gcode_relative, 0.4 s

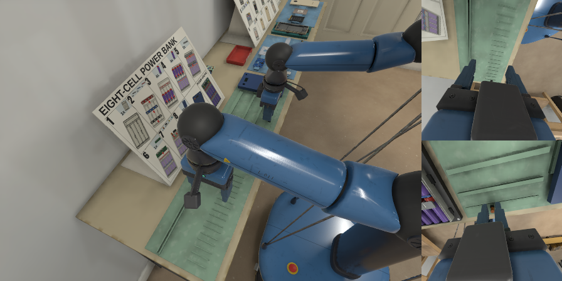R 359 -153 34, 0 0 -100, -1 -100 0, 17. L 401 218 129, 0 0 -100, -100 1 0, 69. Base. Camera 270 422 626, 30 -53 -79, -91 -42 -7

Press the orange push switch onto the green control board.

T1 G91 G1 X0.0 Y-0.1 Z-0.7 A0.0 B0.0 C0.0 S0.0
